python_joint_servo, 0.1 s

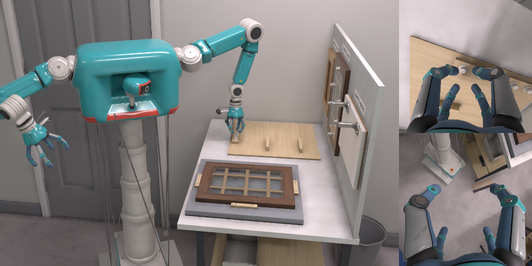R joints 31 69 -19 109 100 -94 41, 392 -332 1068, -6 42 -91, 100 -3 -8, 112, tips 0 -63 123, 63 0 123, 0 62 123, -63 0 123. L joints 48 117 -147 129 -20 -17 139, -29 523 876, -1 1 -100, -76 -65 0, 37, tips 0 26 123, 25 0 123, 0 -25 123, -25 0 123. Torso joints 551. Base. Camera 1846 -201 1769, -88 25 -41, 28 96 -1
right.servo_j([0.541, 1.199, -0.333, 1.895, 1.745, -1.634, 0.713])
right.gripper.move(0.112)
right.move_thumb(0.000, -0.063, 0.123)
right.move_index(0.063, 0.000, 0.123)
right.move_middle(0.000, 0.062, 0.123)
right.move_ring(-0.063, 0.000, 0.123)
left.servo_j([0.830, 2.038, -2.559, 2.259, -0.342, -0.304, 2.435])
left.gripper.move(0.037)
left.move_thumb(0.000, 0.026, 0.123)
left.move_index(0.025, 0.000, 0.123)
left.move_middle(0.000, -0.025, 0.123)
left.move_ring(-0.025, 0.000, 0.123)
torso.move(0.551)
base.move(0.000, 0.000, 0.000)

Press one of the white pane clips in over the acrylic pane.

right.servo_j([0.544, 1.197, -0.335, 1.893, 1.744, -1.635, 0.714])
right.move_index(0.062, 0.000, 0.123)
right.move_middle(0.000, 0.063, 0.123)
left.servo_j([0.827, 1.932, -2.580, 2.207, -0.504, -0.327, 2.660])
left.gripper.move(0.028)
left.move_thumb(0.000, 0.020, 0.123)
left.move_index(0.021, 0.000, 0.124)
left.move_middle(0.000, -0.021, 0.124)
left.move_ring(-0.021, 0.000, 0.124)
